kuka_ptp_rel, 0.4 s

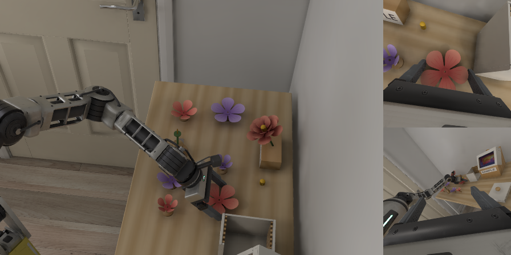R joints 12 39 -5 144 -83 55 2, 310 -53 298, 21 98 -7, 88 -22 -43, 110. L joints 7 61 -10 97 35 -62 -134, 488 505 33, 55 30 -78, 47 -88 0, 98. Torso joints 406. Base. Camera 834 -147 1221, -36 53 -77, 82 57 1

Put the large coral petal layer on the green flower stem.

R: PTP_REL {A1 -0.08, A2 0.02, A3 0.06, A4 0.10, A5 -0.01, A6 -0.02, A7 0.01}
L: PTP_REL {A1 -4.10, A2 5.62, A3 4.71, A4 5.76, A5 4.47, A6 -2.62, A7 2.15}
L: GRIP(97.6)
